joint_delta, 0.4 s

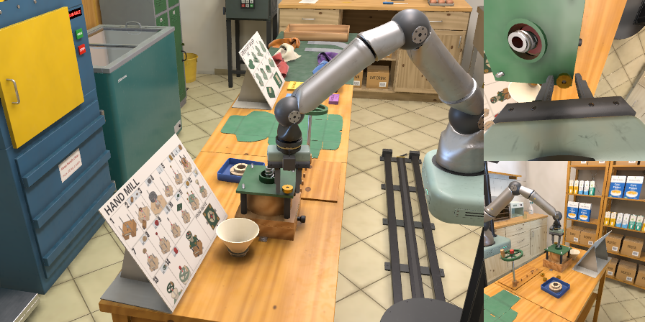R joints -36 38 -7 88 5 54 108, 533 300 158, 0 0 -100, -98 -18 0, 42. Torso joints 576. Base. Camera 382 1473 851, 20 -87 -46, -98 -22 -2

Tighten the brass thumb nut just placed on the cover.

R556498582500438498183460
